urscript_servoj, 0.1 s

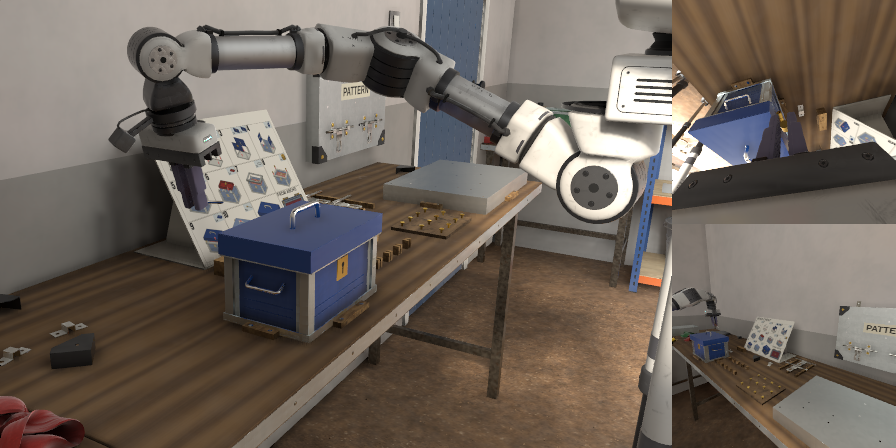R joints 5 117 -105 65 112 -102 149, 789 228 201, -1 -28 -96, 100 -5 0, 11. Torso joints 575. Base. Camera 166 966 445, 44 -85 -28, -89 -46 2
servoj([0.0830, 2.0341, -1.8383, 1.1427, 1.9521, -1.7870, 2.5975])
rq_move(230)
set_torso([0.575])
set_base([0.000, 0.000, 0.0000])

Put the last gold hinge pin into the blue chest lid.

servoj([-0.0834, 1.9865, -1.9346, 1.0626, 1.8728, -1.8938, 2.6036])
rq_move(255)
set_base([0.000, 0.000, 0.0001])
